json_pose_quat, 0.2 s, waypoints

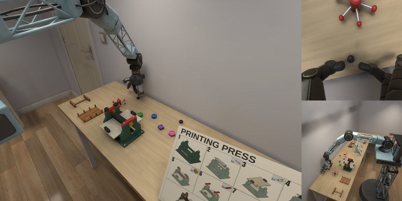R 868 147 36, -1 0 -100, 44 90 -1, 34, tips 0 -30 157, 30 125 157, 0 28 160, -30 124 157. Base. Camera 148 -519 640, 66 50 -56, 58 -81 -3
{"arm": {"position": [0.868, 0.147, 0.036], "rotation": [0.003, -0.224, -0.974, 0.002], "gripper": 0.034, "thumb": [0.000, -0.030, 0.157], "index": [0.030, 0.125, 0.157], "middle": [0.000, 0.028, 0.160], "ring": [-0.030, 0.124, 0.157]}, "base": [0.000, 0.000, 0.000]}

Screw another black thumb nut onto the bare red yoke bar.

{"arm": {"position": [0.866, 0.147, 0.030], "rotation": [0.002, -0.225, -0.974, 0.002], "thumb": [0.000, -0.030, 0.158], "index": [0.030, 0.124, 0.157]}}
